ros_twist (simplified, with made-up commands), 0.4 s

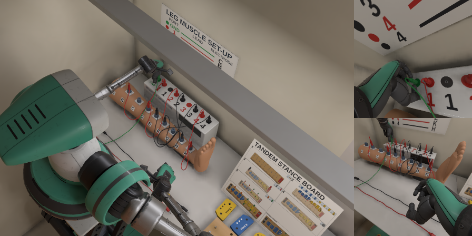R 274 -80 938, -7 50 -86, 99 13 0, 11, tips 17 28 106, 17 66 108, 7 43 74, -10 40 66, -22 39 59. L 632 284 962, 1 1 -100, -89 -45 -1, 11, tips 17 -28 106, 18 -65 107, 6 -43 74, -10 -40 65, -21 -39 60. Base. Camera -263 -632 2420, 44 38 -81, 71 -70 6

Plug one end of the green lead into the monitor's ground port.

right_twist: {linear: {x: 0.000, y: 0.000, z: 0.000}, angular: {x: 0.00, y: 0.00, z: 0.00}}
right_gripper: {position: 0.011}
right_thumb: {thumb_x: 0.000, thumb_y: 0.000, thumb_z: 0.000}
right_index: {index_x: 0.000, index_y: 0.000, index_z: 0.000}
right_middle: {middle_x: 0.000, middle_y: 0.000, middle_z: 0.000}
right_ring: {ring_x: 0.000, ring_y: 0.000, ring_z: 0.000}
right_little: {little_x: 0.000, little_y: 0.000, little_z: 0.000}
left_twist: {linear: {x: 0.002, y: 0.001, z: 0.002}, angular: {x: -0.01, y: 0.03, z: 0.04}}
left_gripper: {position: 0.003}
left_thumb: {thumb_x: 0.000, thumb_y: -0.005, thumb_z: 0.000}
left_index: {index_x: 0.005, index_y: 0.036, index_z: -0.001}
left_middle: {middle_x: 0.000, middle_y: 0.000, middle_z: 0.000}
left_ring: {ring_x: 0.000, ring_y: 0.000, ring_z: 0.003}
left_little: {little_x: 0.000, little_y: 0.000, little_z: 0.000}
cmd_vel: {linear: {x: 0.001, y: 0.000}, angular: {z: -0.001}}
